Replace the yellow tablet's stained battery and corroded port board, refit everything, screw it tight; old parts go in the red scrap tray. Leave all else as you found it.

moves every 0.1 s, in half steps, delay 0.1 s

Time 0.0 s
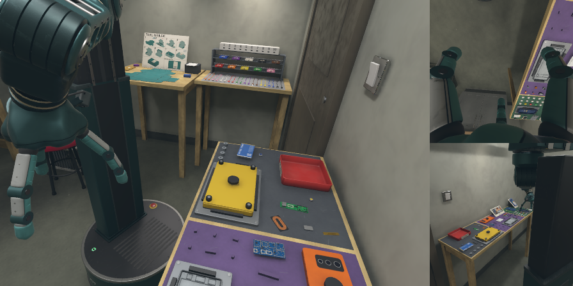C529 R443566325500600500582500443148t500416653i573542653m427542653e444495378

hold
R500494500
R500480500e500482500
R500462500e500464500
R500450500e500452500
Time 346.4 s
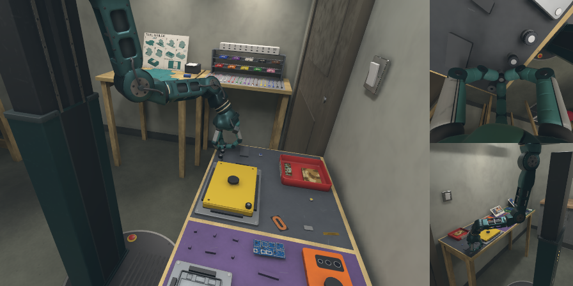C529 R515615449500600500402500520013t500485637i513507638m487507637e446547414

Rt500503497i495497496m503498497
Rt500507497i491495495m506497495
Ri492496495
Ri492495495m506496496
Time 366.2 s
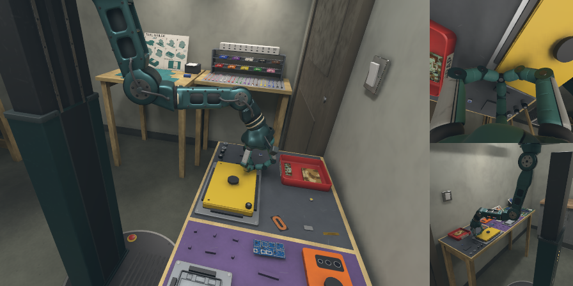C529 R537610409500600500403500524011t500486636i511507636m488507636e454546408

R498498502500588500500m509494493
R500498502500606500500
R500498500500614500500
R500498500500618500500
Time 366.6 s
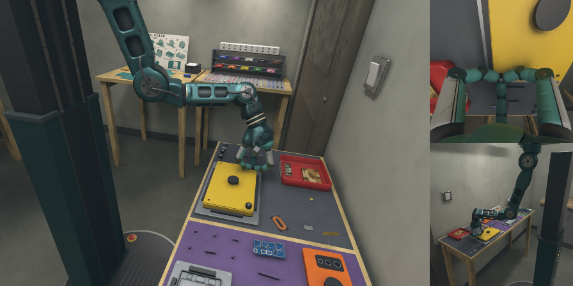C529 R537610409500600501441499581011t500486636i511507636m488507636e462543411

R500498500498618500500
R500498500498618500500
R502498500500616500500
R502498500500616500500
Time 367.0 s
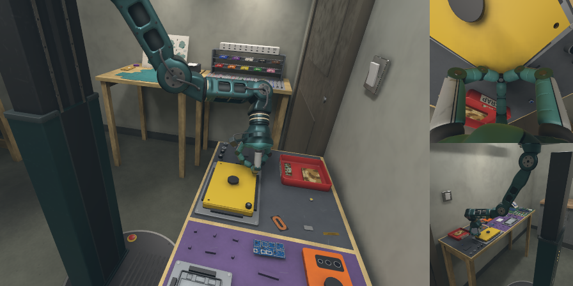C529 R537610409500600500521500598011t500486636i511507636m488507636e478536414

R500498500500616500500
R500498500500616502500
R500498500502618502500
R500498498500618500500
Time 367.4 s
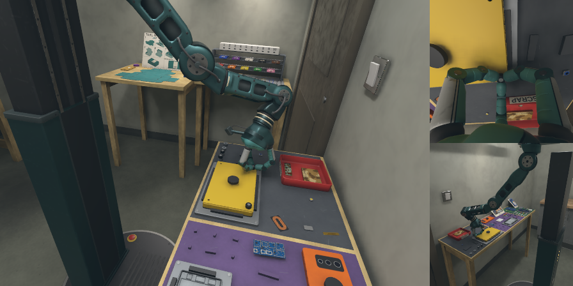C529 R537610409500600500587500549011t500486636i511507636m488507636e492527412

R500498498500616500500
R500498498500616500500
R500498498500616500500
R500498498500616500500
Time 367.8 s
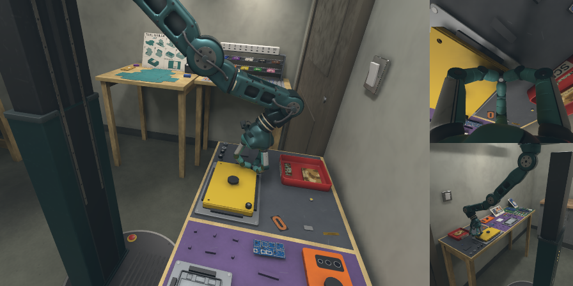C529 R537610409500600500595500469011t500486636i511507636m488507636e494525405

R500498498502616498500
R498500498502618498500
R498500498500618498500
R498498500500618500500
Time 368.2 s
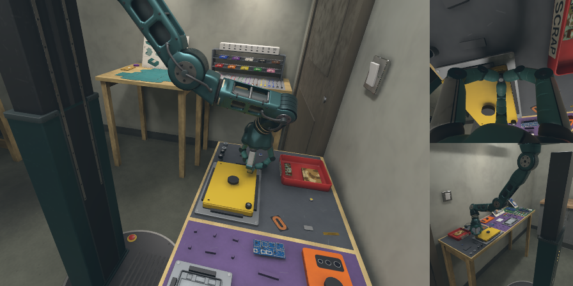C529 R537610409500600500540500408011t500486636i511507636m488507636e481534401

R498498500500616498500
R498500500500616498500
R498498500500618498500
R498498500500618498500
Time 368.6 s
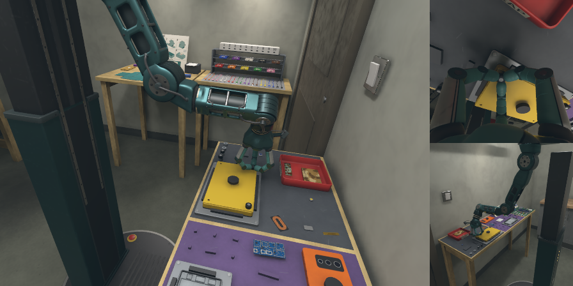C529 R537610409499600500459500409011t500486636i512507636m488507636e466542402

R498500500497616497500
R498498500497608497500
R498498500497600497500
R498498500497570497500
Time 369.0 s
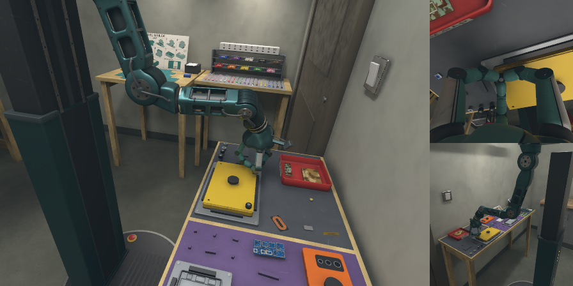C529 R537610409499600501404499471011t500486636i512507636m488507636e456545405

R498498500497532497500t500506496i491494493m509493493
R500498500i491494493m509493493
Ri491494493m509493493
Rt500505497i492495494m508494494
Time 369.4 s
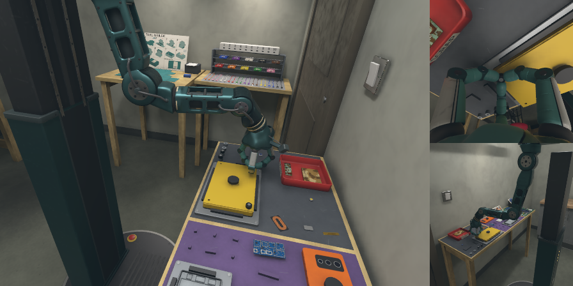C529 R537610409500600500402500478011t500486636i511507636m488507636e454546406

R500498500500496498500t500502499i496497498m504497498
R500498500500490500500t500499500i500500501m500500501
R498498500500474500500i501501500m499501500
R500500500500454500500t500499499i502501499m498501499
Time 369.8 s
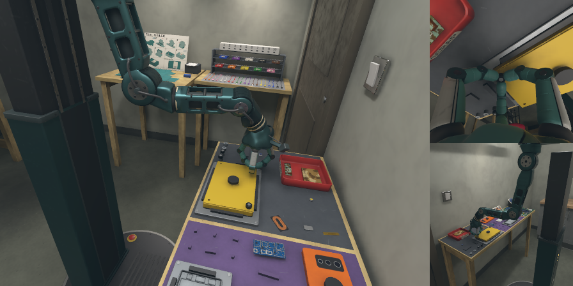C529 R537610409500600500405500469013t500484636i513507637m487508637e455546406

R500500500500430500500t500498499i502501499m498501499
R500500500500406500500t500496500i503502500m497502500
R500500498500392500500t500495500i504502500m497502500
R502500498500388498500
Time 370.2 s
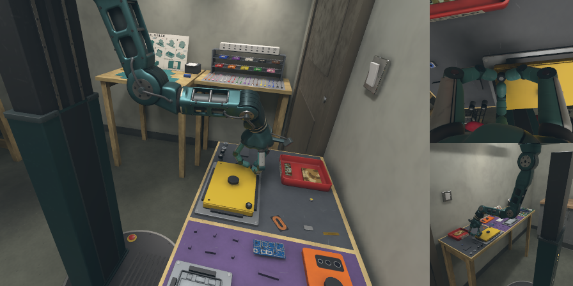C529 R537610409500600500440500420021t500481636i516509636m484509636e461544403

R504500499500388498500t500499500m498501500
R502500500500390500500
R502498500500390502500t500500501
R500498500500388502500
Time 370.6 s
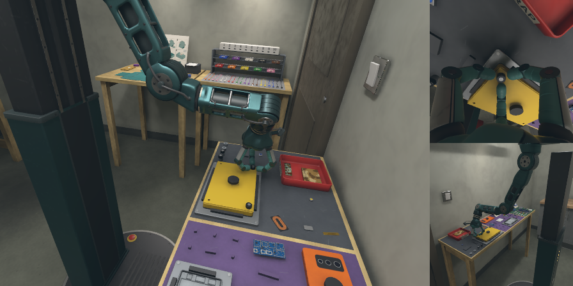C529 R537610409501600500526500403024t500479636i518510636m482510636e476538401

R500498500500388502500
R500500500500390502500
R502500502500390500500
R500498502500388500500
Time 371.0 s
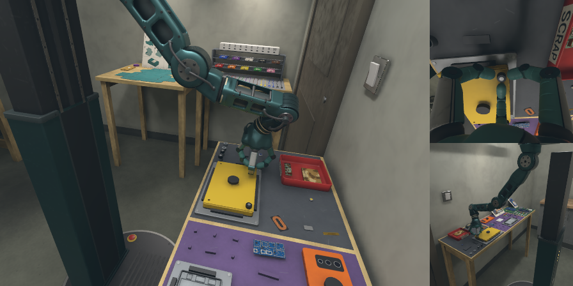C529 R537610409500600500587500451025t500479637i518510636m482510636e490528403

R500498502500388500500
R500498502500390500500
R500500502500390500500
R498500502500388500500
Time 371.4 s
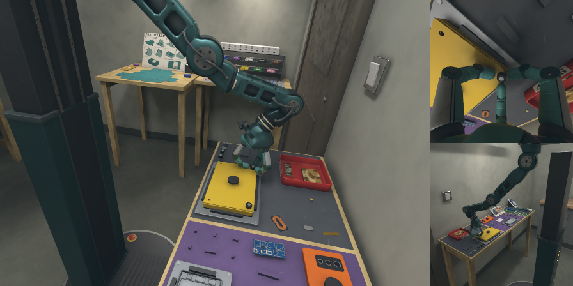C529 R537610409500600501598499519025t500479637i518510636m482510636e494525409

R498500500498388500500
R498500500498390500500
R500500500498390500500
R500500500500390500500
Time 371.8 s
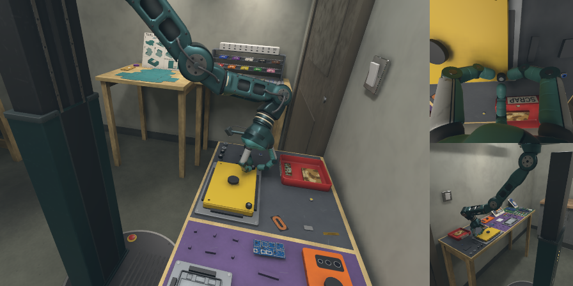C529 R537610409500600500555500584025t500479637i518510636m482510636e485532414

R498500500500390500500
R498500500500390500500
R498500498500388500500
R498500498500388498500
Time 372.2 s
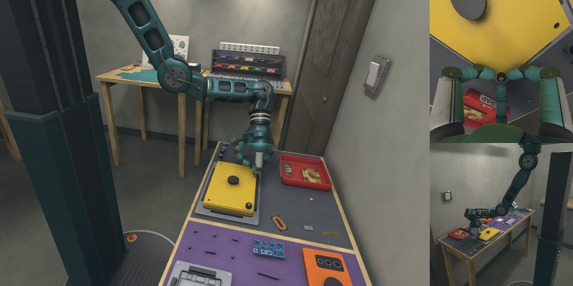C529 R537610409499600500478499598025t500479637i518510636m482510636e470540413

R498502498500388498500
R498502500500390500500
R500500500500392500500
R500500500500396498500
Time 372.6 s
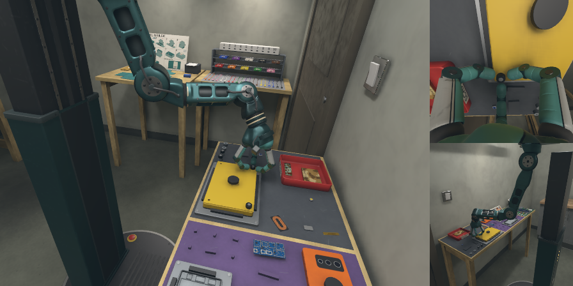C529 R537610409499600500415499553025t500479637i518510636m482510636e458545409

R502500498500420498500
R502498498500460498500
hold
hold
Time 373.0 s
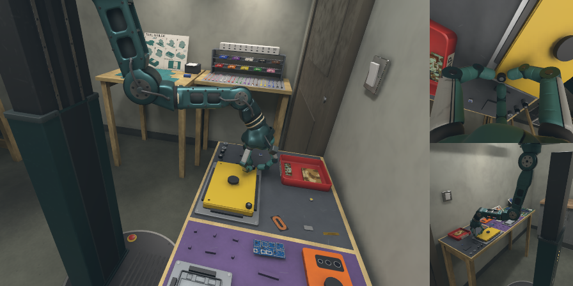C529 R537610409500600499402501520025t500479637i518510636m482510636e454546408

hold
Rt500506500i496498501m504498501
hold
Ri496497500m504498500
Rt500504500i495497500m505497500
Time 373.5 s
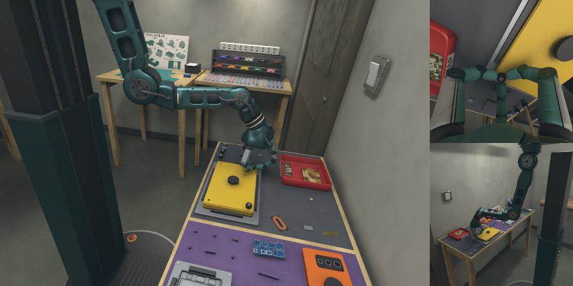C529 R537610409500600500402500520016t500484637i514508637m486508637e454546408

Rt500504500i495497500m505497500
Rt500500499i499499499m501500499
Rt500505495i492495493m508496493
Rt500511491i485491486m515491486
Rt500515488i480489481m520489482
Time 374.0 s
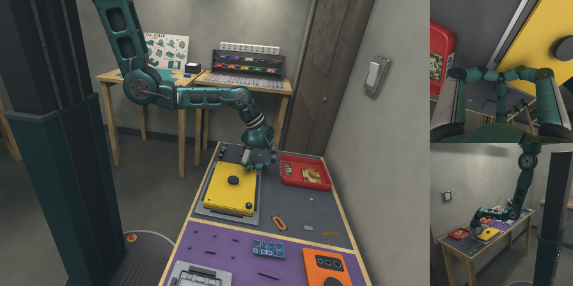C529 R537610409500600499402500520011t500486636i512507636m488507636e454546408

Rt500514490i481489483m519489483
R500500500500520500500
R500500500500560500500
R500500500500590500500
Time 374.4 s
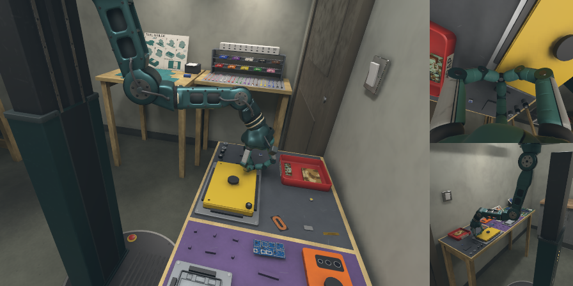C529 R537610409500600500407500538010t500486636i511507636m488507636e456545409

R500500500500602500500
R500500500500606500500
R500500500500606500500
R500500500500606500500
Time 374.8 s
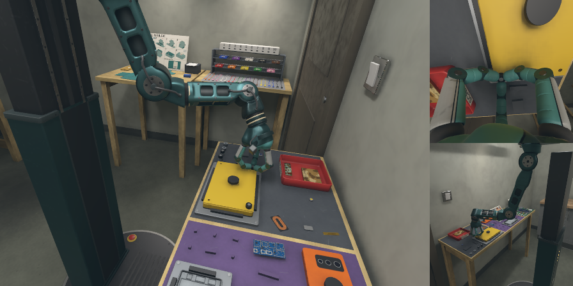C529 R537610409500600500449500586010t500486636i511507636m488507636e466542412

R500500500500606500500
R500500500500606500500
R500500500500606500500
R500500500500606500500
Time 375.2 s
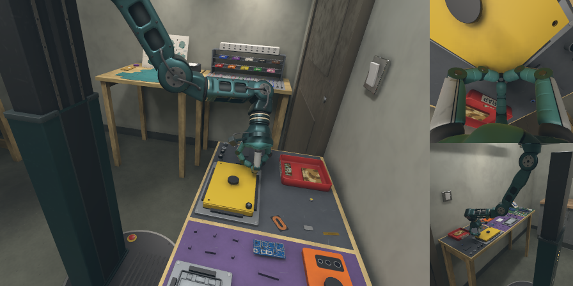C529 R537610409500600500532500595010t500486636i511507636m488507636e480535414

R500500500500606502500
R500500500500606502500
R500500498500606500500
R500500498500606500500
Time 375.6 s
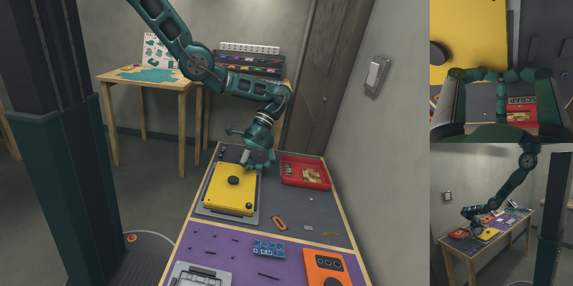C529 R537610409500600500584500555010t500486636i511507636m488507636e492526412

R500500498500606500500
R500500498500606500500
R500500498500604500500
R500500498500606500500
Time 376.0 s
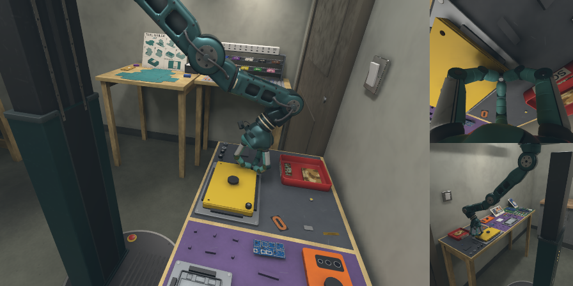C529 R537610409500600500598500482010t500487636i511507636m488507636e495525405

R500500498500606498500
R498500498500606498500
R498500500500608498500
R498500500502590500500
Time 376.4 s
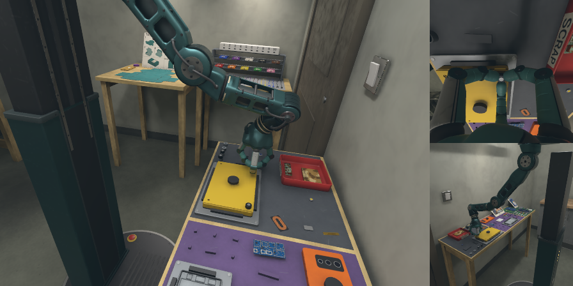C529 R537610409500600500560500420010t500487636i512507636m488507636e484533401

R498502500502550500500
hold
hold
R498502500498494498500t500511492i484491486m516490487
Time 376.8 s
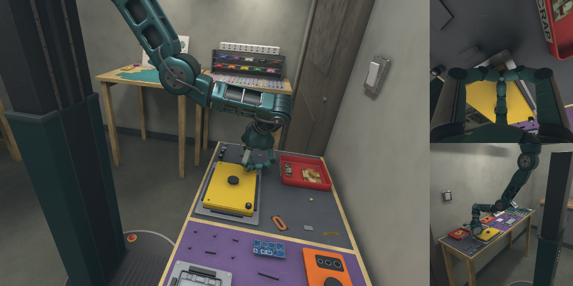C529 R537610409499600501532501405010t500487636i512507636m488507636e480535400

R498502500498486498500t500504497i493496495m507496495
R500502500500468498500t500499500i500500501m500500501
R500502498500448498500i501501500m499501500
R500504500500422498500t500498500i502501500m498501500
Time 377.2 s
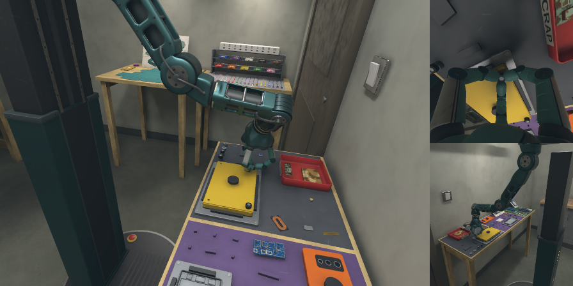C529 R537610409500600501551500414012t500486636i513507637m487507636e483533401

R500504500498400500500t500497500m497502500
R500502500498390500500t500494500i505503500m495503500
R502498500500388500500t500494500i505503499
R500498502500388500500t500497500
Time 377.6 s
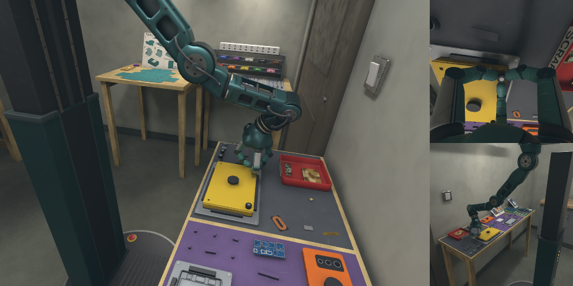C529 R537610409500600500596500472023t500480636i517510636m483510636e493526405

R500498502500388500500t500499501i501501500
R498498502498388500500
R500498500498388500500
R500500500500388500500
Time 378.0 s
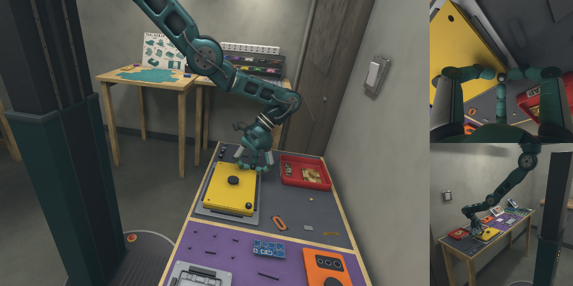C529 R537610409500600500591500541025t500479637i518511636m482510636e492527412

R500500500500388500500
R498500500498390500500
R498500500498390500500
R498500500500388500500
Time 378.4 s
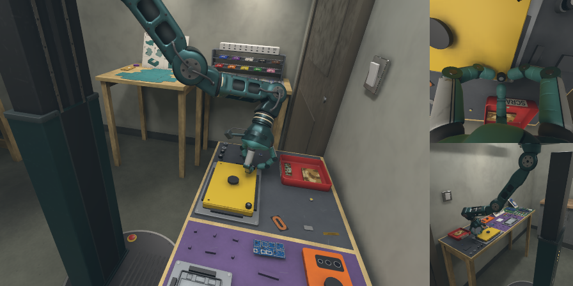C529 R537610409500600500533500594025t500479637i518511636m482510636e479536414

R498500500500388500500
R498500500500388500500
R498502500500388500500
R498500498502390498500
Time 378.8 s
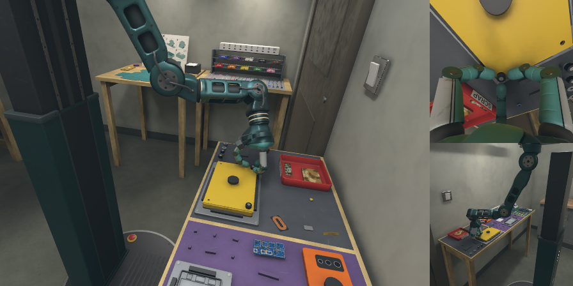C529 R537610409499600500455500589025t500479637i518511636m482510636e464543412

R500498498502398498500
R500486498500434498500
R501472504500472498500
R505468534500484500500
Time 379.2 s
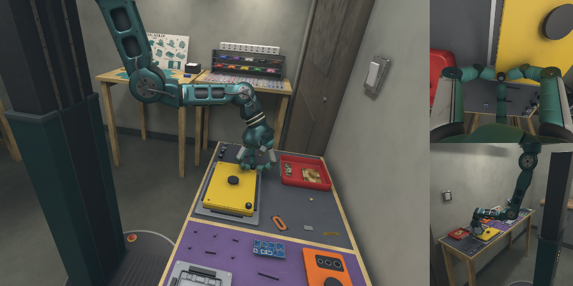C529 R537608409500600500413500549025t500479637i518511636m482510636e456545409

R508474568500478500500
R512484592500470500500
R511494598500468502500
R510500584500472502500
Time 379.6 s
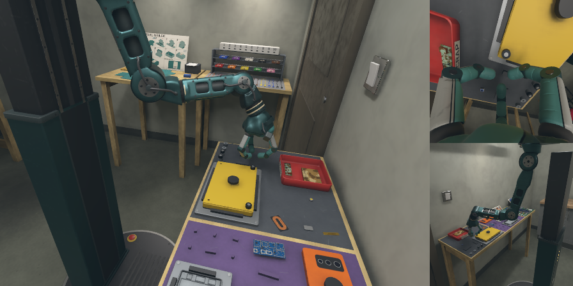C529 R539603423500600499406501533025t500479637i518511636m482510636e459544413

R507500560500480500500
R502500530502490500500
hold
hold
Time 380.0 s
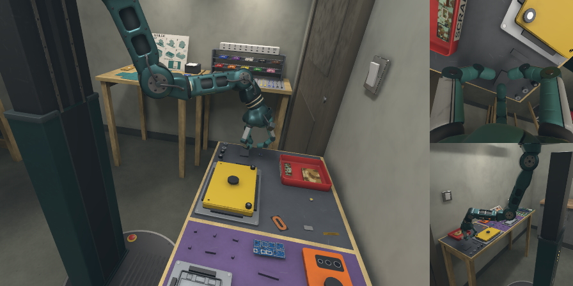C529 R540603434500600499402500521025t500479637i518510636m482510636e461544415

hold
hold
hold
R502500500
hold
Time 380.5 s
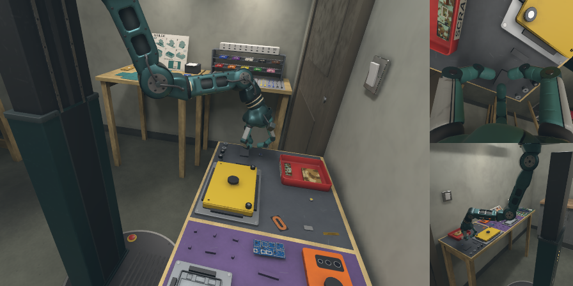C529 R540603434500600500402500521025t500479637i518511636m482510636e461544415

hold
hold
B496500500
B483500501
B467500501
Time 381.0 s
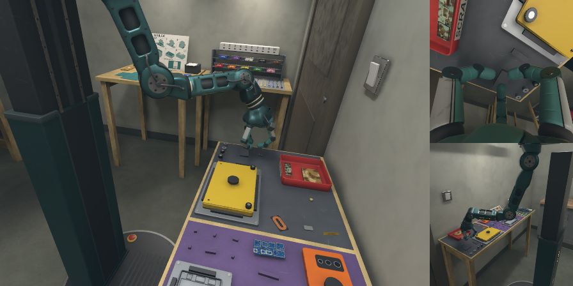C529 R540603434500600500402500521025t500479637i518510636m482510636e458543416

B454500502
B449500502
B452500502
B464500501
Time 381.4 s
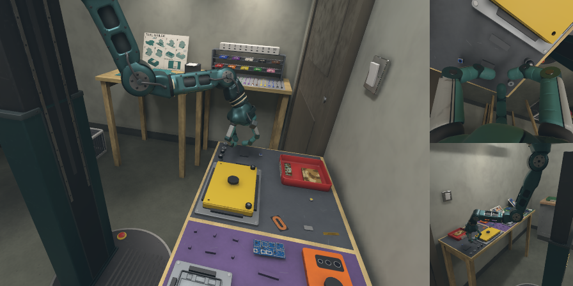C529 R520603439500600500402500521025t500479637i518511636m482510636e439543420

B481500501
hold
R514508497
hold
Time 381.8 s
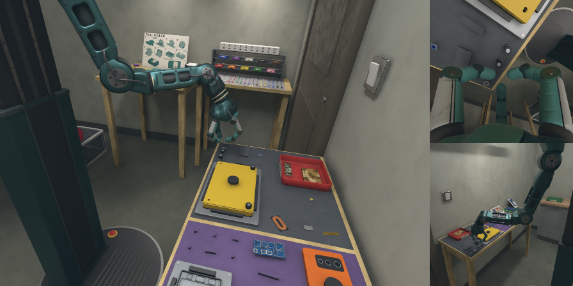C529 R513603440500600500402500521025t500479637i518510636m482510636e434543421

hold
hold
hold
hold
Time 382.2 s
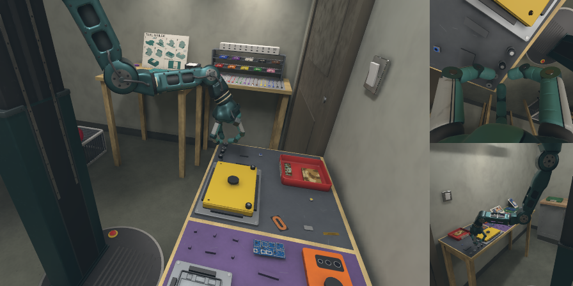C529 R513603440500600500402500521025t500479637i518511636m482510636e435543421

hold
hold
hold
R496508501
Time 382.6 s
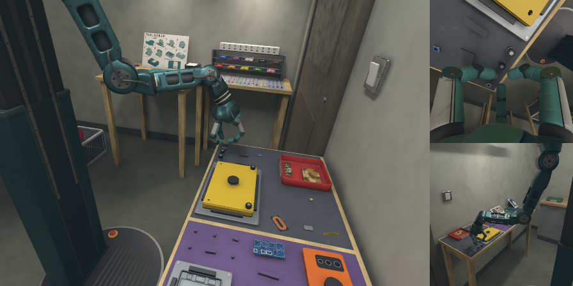C529 R514604440500600500402500521025t500479637i518511636m482510636e435543421

R496520499500498500500
R498538498
R502550500
R502546500
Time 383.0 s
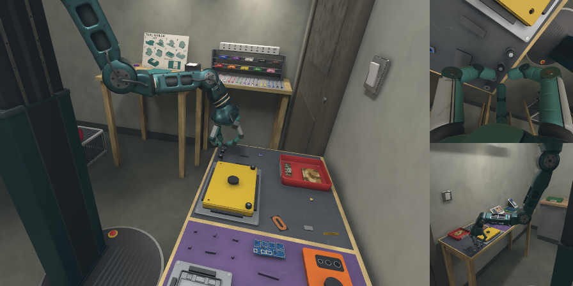C529 R513609440500600500402500520025t500479637i518511636m482510636e435543421

R500532500
R498516500
hold
hold
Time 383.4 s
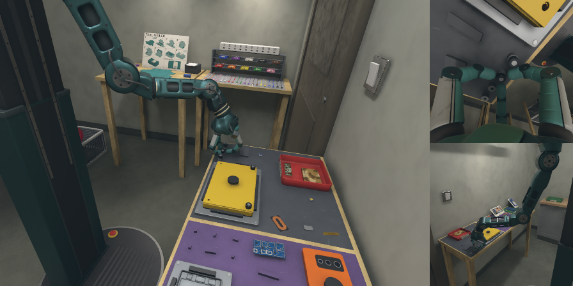C529 R513615440500600500402500520025t500479637i518510636m482510636e436543421

hold
Rt500503500i498499500m502499500
Rt500506500i496498500m504498500
Ri496498500
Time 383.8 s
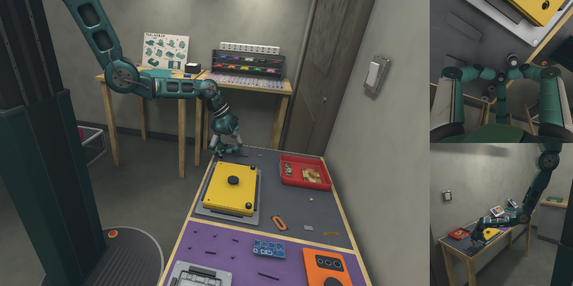C529 R513615440500600500402500520023t500481637i517510636m483510636e436543421

Rt500504500i496498500m504498500
Rt500504500i496498500m504498500
Rt500499500i496497500m504498500
Rt500500499i499500499m501500500
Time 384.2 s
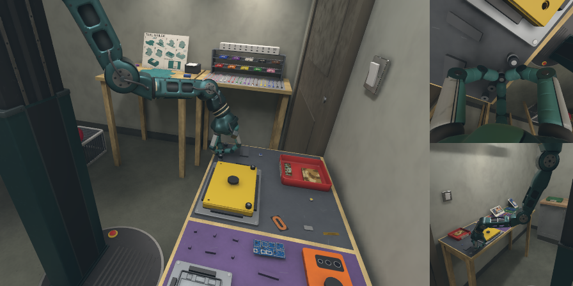C529 R513615440500600500402500520013t500486637i513508637m487508637e436543421

Rt500503497i496498497m503498497
Rt500507495i493496494m507496494
Rt500508495i490494493m510494493
R500498500m509495494
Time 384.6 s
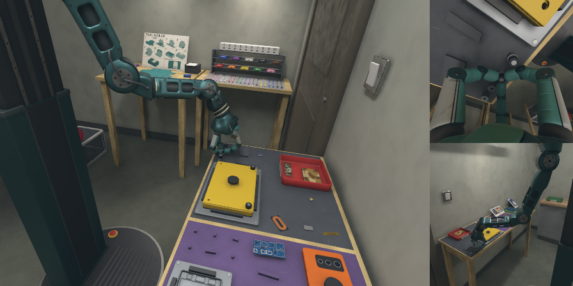C529 R513615440500600500402500520011t500486635i512507636m488507635e436543421

R500490498
R500476498
R498454492
R498436482
